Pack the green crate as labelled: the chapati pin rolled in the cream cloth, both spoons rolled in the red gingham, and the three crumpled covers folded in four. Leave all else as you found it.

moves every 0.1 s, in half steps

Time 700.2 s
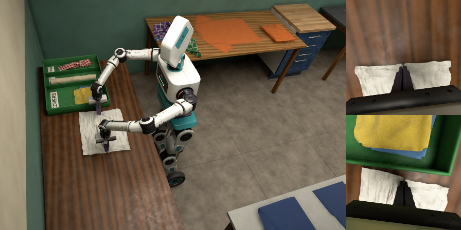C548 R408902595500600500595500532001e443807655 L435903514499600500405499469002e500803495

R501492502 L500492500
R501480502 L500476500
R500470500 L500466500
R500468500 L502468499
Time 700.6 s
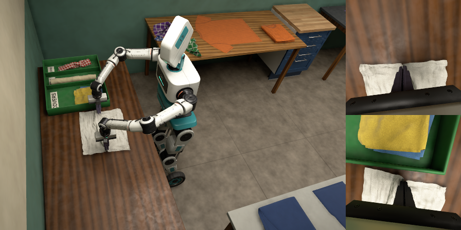C548 R409898595500600500595500532001e443805656 L435898514499600500405499469002e501801494

R499468498 L499468498
R500470500 L500470500
R500470500 L500470500
R500466500 L500466500
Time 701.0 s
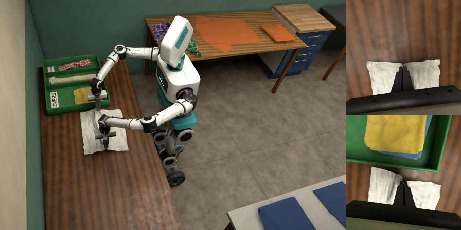C548 R408891595500600500595500532001e443802658 L435891514499600500405499469002e502797492

R496456495500498500500e499472502 L501456498500498500500
R491444492499496504500 L503444495499496504500
R491440490498496507500 L505440494498494507500e520458483
R491440490497496505500 L505440494497494505500
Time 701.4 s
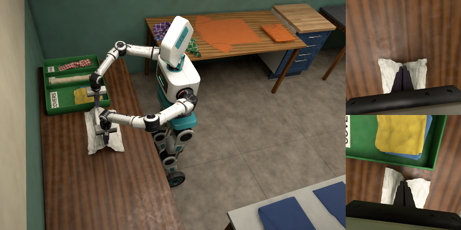C548 R407878593496600499594504534001e443795659 L436878513495600499406495466002e506790489

R491438490497496505500 L503440495497496505500
R491440490498496507500 L502440493497496505500
R491440490498496507500 L503438495497496505500
R488442489498494507500e504468499 L502442493498496507500
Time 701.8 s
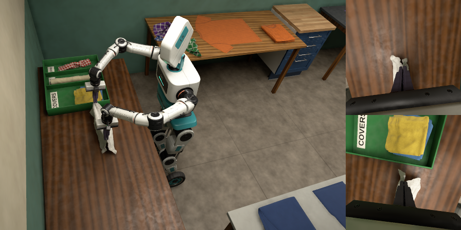C548 R405865591491600497592509537001e444789660 L436864512491600496408490463002e510783487

R480460477498490507500e504474486 L504460486498490507500
R470478463496488507500 L507478481497486509500
R464486459495486510500 L506486477495486510500
R464486459495484510500 L504484480495486510500
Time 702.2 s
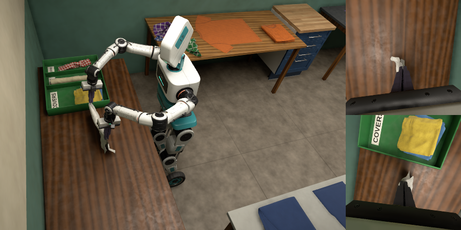C548 R398859583486599492587516546001e444786655 L437859508484598492413482455002e515779483

R466484458495484510500 L506484479494484508500e519482492
R468484457495484510500 L506486479494484508500
R466484456493484511500 L504486480495484510500
R466486456493486511500 L505484482494484508500
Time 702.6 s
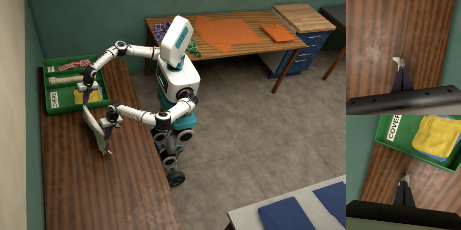C548 R390855574480597486580524555001e444787647 L439856503478597486421474445002e519776481

R468486456493486511500 L503484482494486508500
R471486459493486511500 L504486484494486508500
R482490474495492506500 L503492491
R493496492499496502500
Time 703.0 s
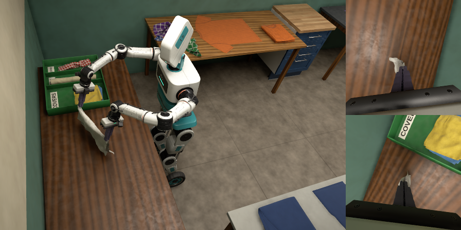C548 R386853567477595481574530560001e445789641 L439853501476595481426469440002e521774480

hold
hold
hold
hold
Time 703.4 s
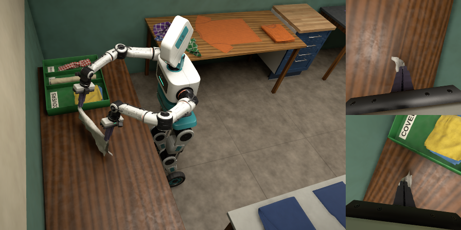C548 R386853567476595481574531560001e445789641 L439853501476595481426469440002e521774480

hold
hold
hold
hold
